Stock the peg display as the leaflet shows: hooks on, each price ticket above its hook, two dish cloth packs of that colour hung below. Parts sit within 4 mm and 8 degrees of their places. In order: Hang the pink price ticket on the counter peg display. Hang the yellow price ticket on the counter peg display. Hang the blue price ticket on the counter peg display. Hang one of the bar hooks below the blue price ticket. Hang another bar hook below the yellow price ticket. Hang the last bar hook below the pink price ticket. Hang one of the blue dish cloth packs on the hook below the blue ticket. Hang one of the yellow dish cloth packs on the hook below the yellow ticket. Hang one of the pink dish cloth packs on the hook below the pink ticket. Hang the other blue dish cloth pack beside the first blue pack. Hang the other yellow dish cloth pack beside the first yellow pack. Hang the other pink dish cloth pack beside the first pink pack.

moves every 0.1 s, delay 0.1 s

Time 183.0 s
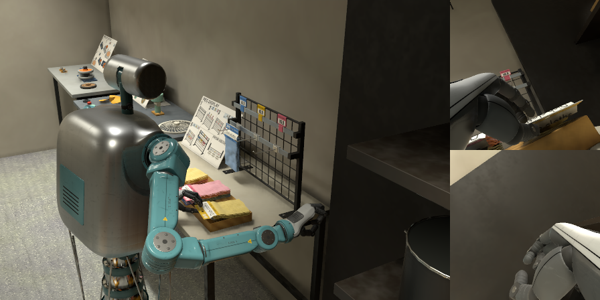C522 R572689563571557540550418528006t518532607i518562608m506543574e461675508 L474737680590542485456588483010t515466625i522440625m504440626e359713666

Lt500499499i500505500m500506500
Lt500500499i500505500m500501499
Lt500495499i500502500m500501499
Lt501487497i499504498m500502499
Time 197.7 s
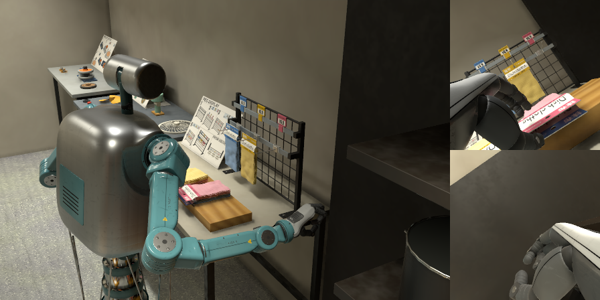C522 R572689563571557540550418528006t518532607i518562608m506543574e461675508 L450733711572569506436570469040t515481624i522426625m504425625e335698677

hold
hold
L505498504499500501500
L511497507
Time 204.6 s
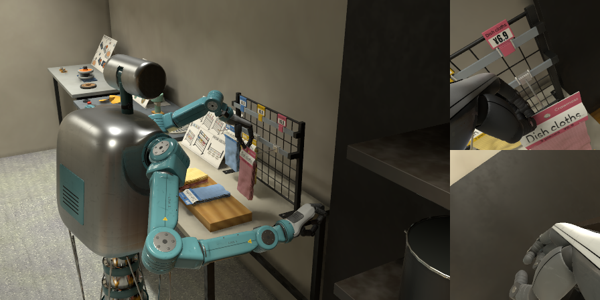C522 R572689563571557540550418528006t518532607i518562608m506543574e461675508 L522681705512597477412500453000t516457622i521445624m504443624e431667722

hold
L505500501500495498500
L509501502501492496500
L509502503501493496500
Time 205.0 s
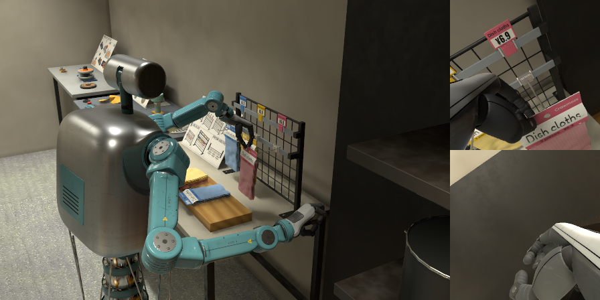C522 R572689563571557540550418528006t518532607i518562608m506543574e461675508 L523681705515596478414502450000t516457622i521445624m504443624e431667722

L507503504501497498500
L506504504
L505504503
L505505502
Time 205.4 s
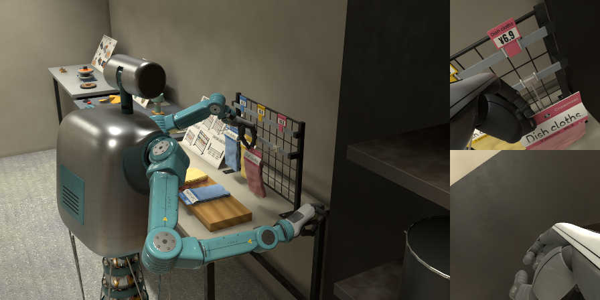C522 R572689563571557540550418528006t518532607i518562608m506543574e461675508 L526683707518596480416505446000t516457622i521445624m504443624e432668721

L505505502e501498500
L508504504
L511503506501500499500
L514502507
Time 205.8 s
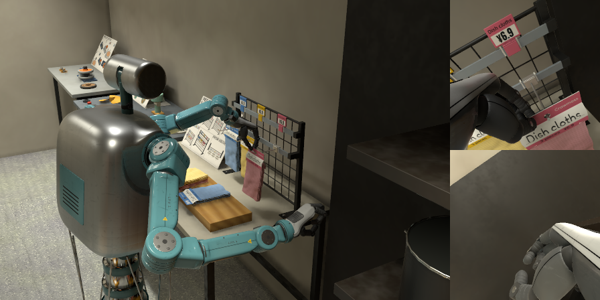C522 R572689563571557540550418528006t518532607i518562608m506543574e461675508 L529684708518596480416505446000t516457622i521445624m504443624e433667720

L514501508500501499500
L515499508500501498500t501490497i499511496
L515500509501501498500
L515500509
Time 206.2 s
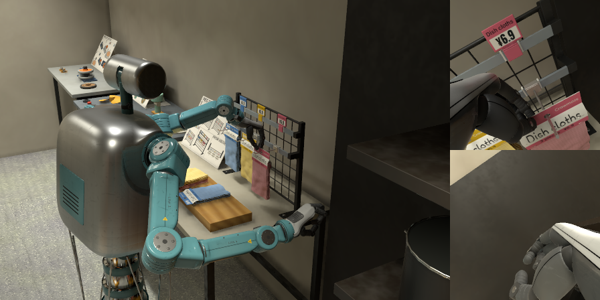C522 R572689563571557540550418528006t518532607i518562608m506543574e461675508 L535685712520596480415507447000t516458622i521445624m504443624e436665718

L515501508501501499500t501488496m500504499
L513501507
L510502505500500499500
L505501503i500513495m500505498
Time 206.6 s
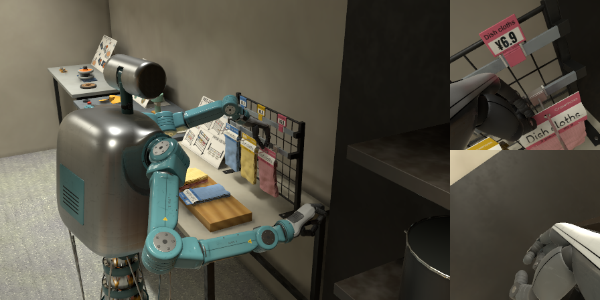C522 R572689563571557540550418528006t518532607i518562608m506543574e461675508 L541685715520596481415508448000t516457623i520445625m504443625e440662715

L502501501
hold
hold
hold
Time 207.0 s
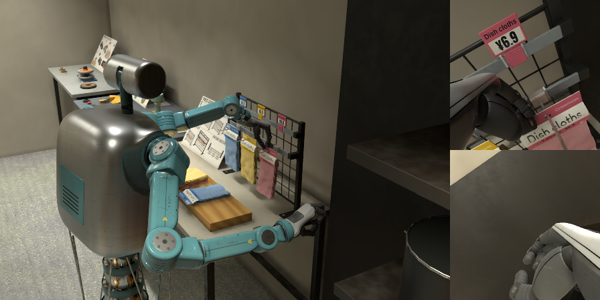C522 R572689563571557540550418528006t518532607i518562608m506543574e461675508 L542686715521596481415508448000t516458623i521445625m504443625e441662714

L500500500
hold
hold
hold
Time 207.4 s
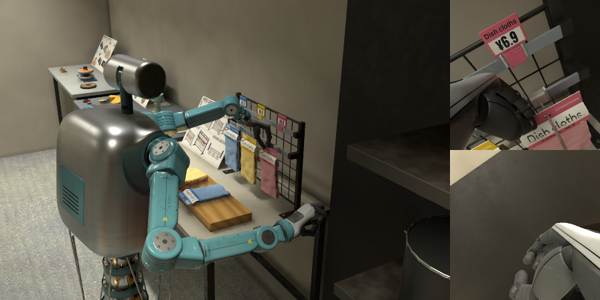C522 R572689563571557540550418528006t518532607i518562608m506543574e461675508 L542686715521596481415508448000t516458623i521445625m504443625e441662714

Lt502487495i499512495
hold
hold
hold
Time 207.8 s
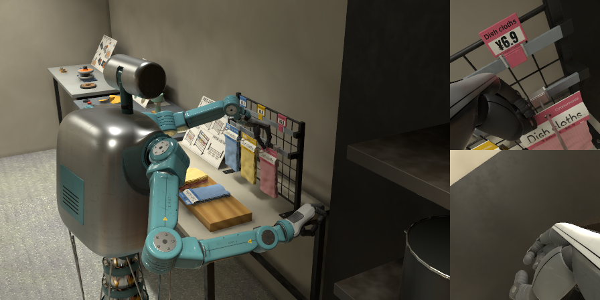C522 R572689563571557540550418528006t518532607i518562608m506543574e461675508 L542686715521596481415508448000t516458623i521445625m504443625e441662714

hold
hold
hold
hold
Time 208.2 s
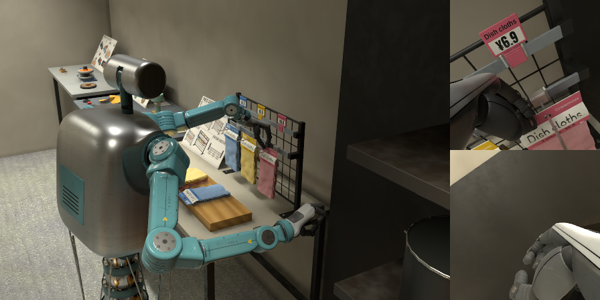C522 R572689563571557540550418528006t518532607i518562608m506543574e461675508 L542685715521596481415508448000t516458623i521445625m504443625e441662714

hold
hold
hold
hold
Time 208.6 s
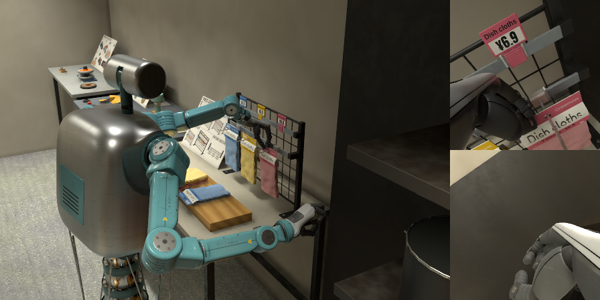C522 R572689563571557540550418528006t518532607i518562608m506543574e461675508 L542686715521596481415508448000t516458623i521445625m504443625e441662714

Lt501492497i499507497m500502499
Lt500499500i500501500m500501500
L500501500t500501500i500499500m500499500
Lt500502500i500499500m500499500
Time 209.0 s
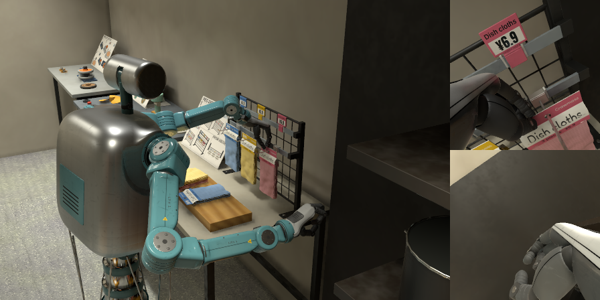C522 R572689563571557540550418528006t518532607i518562608m506543574e461675508 L542686715521596481415508448000t516458624i521444625m504443625e441662714

Lt500502500i500498500m500498500
Lt500502500i500498500m500497500
Lt500503500i500497500
Lt500504500m500499500
